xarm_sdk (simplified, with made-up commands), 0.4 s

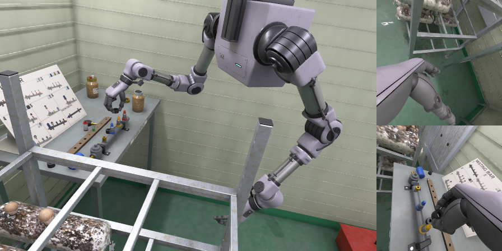R 452 -336 1019, 0 0 -100, 95 31 0, 21, tips 15 29 124, 22 64 125, 5 65 125, -12 42 56, -28 39 51. L 49 135 758, 29 -85 -44, -56 -52 64, 96, tips 15 12 123, 26 -105 124, 5 -106 125, -16 -106 122, -40 -102 103. Base. Camera 547 742 1546, -36 -80 -48, -93 34 13
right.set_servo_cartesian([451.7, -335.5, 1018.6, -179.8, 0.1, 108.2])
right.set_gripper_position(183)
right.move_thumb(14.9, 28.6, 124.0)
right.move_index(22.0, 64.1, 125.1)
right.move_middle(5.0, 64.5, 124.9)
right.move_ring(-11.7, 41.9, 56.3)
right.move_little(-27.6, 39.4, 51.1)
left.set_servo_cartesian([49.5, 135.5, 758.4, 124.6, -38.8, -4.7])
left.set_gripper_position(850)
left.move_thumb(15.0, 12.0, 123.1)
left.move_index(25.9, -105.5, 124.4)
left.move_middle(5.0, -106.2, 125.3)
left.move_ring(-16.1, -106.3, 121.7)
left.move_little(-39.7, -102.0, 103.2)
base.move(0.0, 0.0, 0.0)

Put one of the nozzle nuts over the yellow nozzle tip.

right.set_servo_cartesian([437.8, -347.7, 996.7, -179.8, 0.1, 105.7])
right.set_gripper_position(52)
right.move_thumb(15.8, 41.1, 120.6)
right.move_index(22.0, 58.8, 123.5)
right.move_middle(5.0, 58.2, 122.5)
right.move_ring(-11.7, 42.7, 55.4)
right.move_little(-27.4, 39.9, 50.7)
left.set_servo_cartesian([49.5, 135.8, 758.5, 124.6, -38.8, -4.7])
left.move_index(25.9, -105.4, 124.4)
base.move(0.2, 0.0, 0.0)
